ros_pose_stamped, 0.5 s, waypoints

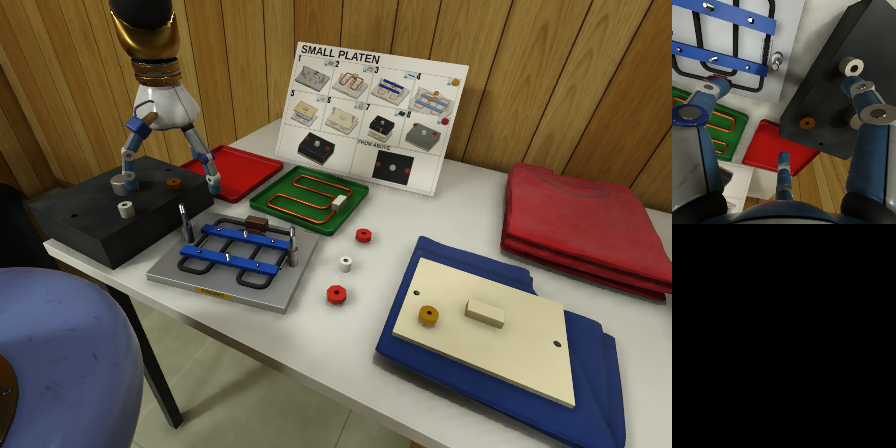R 472 166 123, 2 0 -100, 8 100 0, 134, tips 0 -73 147, 66 38 147, -66 38 147. Camera 109 -271 416, 74 30 -60, 42 -90 7
pose: {position: {x: 0.4721, y: 0.1661, z: 0.1234}, orientation: {x: 0.039, y: 0.999, z: 0.001, w: 0.008}}
gripper: {position: 0.1345}
thumb: {thumb_x: 0.0000, thumb_y: -0.0730, thumb_z: 0.1472}
index: {index_x: 0.0662, index_y: 0.0379, index_z: 0.1469}
middle: {middle_x: -0.0661, middle_y: 0.0383, middle_z: 0.1470}

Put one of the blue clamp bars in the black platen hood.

pose: {position: {x: 0.4346, y: 0.0691, z: 0.1247}, orientation: {x: 0.406, y: 0.914, z: -0.001, w: 0.007}}
gripper: {position: 0.0996}
thumb: {thumb_x: 0.0000, thumb_y: -0.0609, thumb_z: 0.1468}
index: {index_x: 0.0466, index_y: 0.0270, index_z: 0.1467}
middle: {middle_x: -0.0473, middle_y: 0.0269, middle_z: 0.1468}
